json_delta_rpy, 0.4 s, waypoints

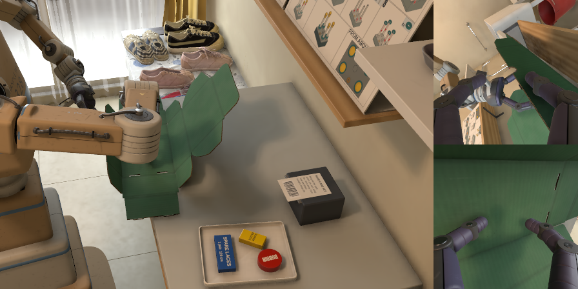R 391 -42 883, 17 43 -88, 19 87 46, 51, tips 0 -33 145, 0 34 147. L 272 40 929, 13 -97 -19, 46 23 -86, 53, tips 0 35 147, 0 -35 147. Base. Camera 137 -1188 1873, 29 71 -65, 93 -36 2

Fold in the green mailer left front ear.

{"right": {"position": {"x": -2.6, "y": -2.3, "z": -9.5}, "rotation": {"roll": 0.2, "pitch": 0.3, "yaw": 0.1}, "grip": 0.58, "thumb": {"thumb_x": 0.0, "thumb_y": -20.8, "thumb_z": 1.4}, "index": {"index_x": 0.0, "index_y": -0.3, "index_z": 0.3}}, "left": {"position": {"x": 20.8, "y": 33.2, "z": -21.4}, "rotation": {"roll": 7.4, "pitch": 28.1, "yaw": -0.5}, "thumb": {"thumb_x": 0.0, "thumb_y": -0.2, "thumb_z": 0.0}, "index": {"index_x": 0.0, "index_y": 0.6, "index_z": 0.2}}, "base": {"forward": 0.0, "left": -0.1, "turn_left": 0.0}}
